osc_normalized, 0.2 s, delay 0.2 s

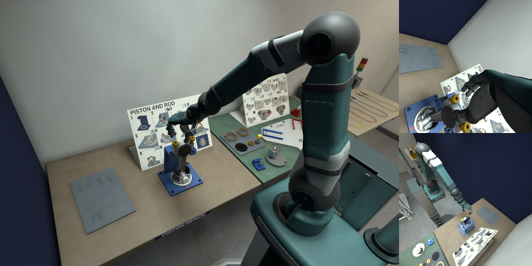R 184 -459 295, -13 -8 -99, 43 -90 1, 45, tips 15 17 124, 23 77 125, 6 76 125. Base. Camera 532 138 856, -47 -64 -61, -84 53 10

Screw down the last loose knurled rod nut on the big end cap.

[0.003, -0.027, -0.003, -0.037, 0.077, 0.107, 0.19, 0.000, 0.006, 0.000, 0.000, -0.010, 0.002, -0.001, -0.023, -0.001, 0.000, 0.000, 0.000]
